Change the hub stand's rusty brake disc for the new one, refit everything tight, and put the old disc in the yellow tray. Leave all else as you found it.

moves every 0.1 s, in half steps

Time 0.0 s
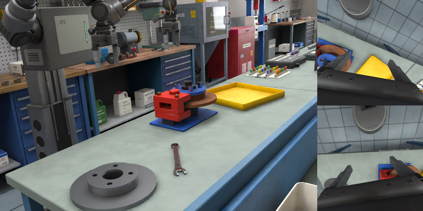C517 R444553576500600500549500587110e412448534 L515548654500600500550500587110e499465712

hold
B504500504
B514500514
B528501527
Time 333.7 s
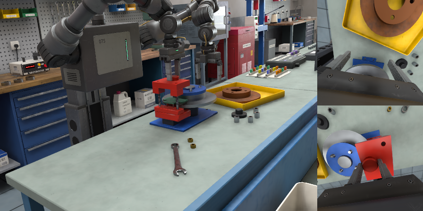C517 R511570563500600499436499423043e462476530 L555584618500600500572500431110e565497676

R497508500
R497506500
R499500502
hold
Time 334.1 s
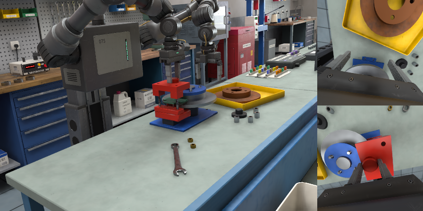C517 R511572563500600499436499423043e463478530 L555584618500600500572500431110e565497676

hold
hold
R497506500
R497520500
R497532500
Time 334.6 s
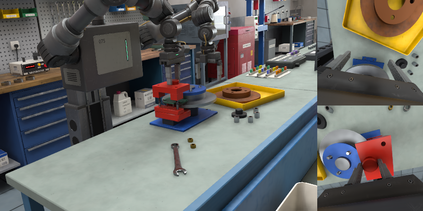C517 R511574563500600499436499423043e464479529 L555584618500600500572500431110e565497676

R498536499e514520498
R498532499e513518500
R498522499e510514503
R499516502e509512502
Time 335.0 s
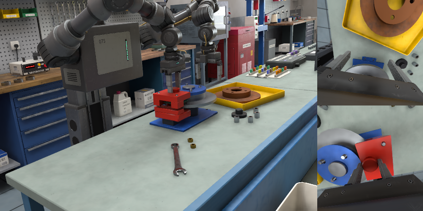C517 R511582563500600499436499423043e467484528 L555585618500600500572500431110e565497676

R499518502500500500518e506508502
hold
R497506500
hold
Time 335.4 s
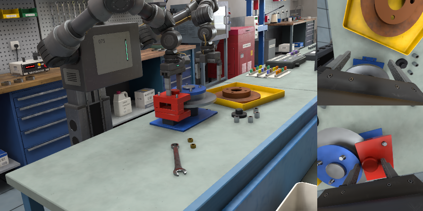C517 R511584563500600499436499423061e468485529 L555584618500600500572500431110e565497676

hold
hold
R500488500
R500472497
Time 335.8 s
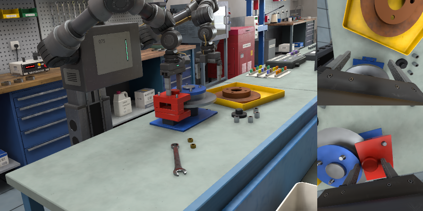C517 R511584563500600499436499423061e468484529 L555584618500600500572500431110e565497676

R500460490
R503456480500496500470
R508468458500490500500
R511486435500486500500
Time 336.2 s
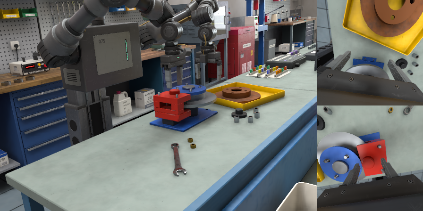C517 R512575559500600499439499421059e464480527 L555584618500600500572500431110e565497676

R515496413500484500500
R519500401502480501500
R519508398502478501500
R516520401500478500500
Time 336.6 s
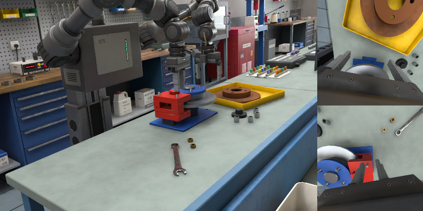C517 R516576538499600500451500413031e460481520 L555584618500600500572500431110e565497676

R516540411500478497500
R514558420500478497500
R513572429500478500500e515566461
R511582440500480500500e518580458
